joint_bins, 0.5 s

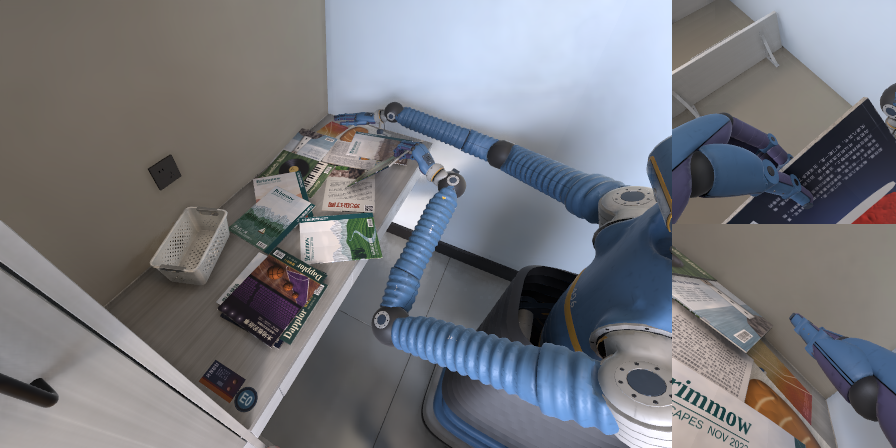R joints 71 49 -46 62 64 -38 0, 1031 -603 794, 39 3 -92, 92 6 40, 31, tips 62 120 84, 27 161 111, 4 172 117, -18 160 116. L joints 67 -1 -70 105 -30 -71 66, 709 -342 955, 82 -31 -48, -44 17 -88, 2, tips 16 -31 146, 21 -48 140, 6 -48 140, -10 -50 136. Torso joints 220. Camera 433 611 1643, 34 -58 -74, -87 -50 -1

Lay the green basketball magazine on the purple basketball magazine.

128 128 128 128 128 128 128 68 128 128 128 128 128 128 128 128 128 128 128 128 149 152 147 141 178 121 115 0 128 127 127 127 130 126 127 130 126 128 127 129 127
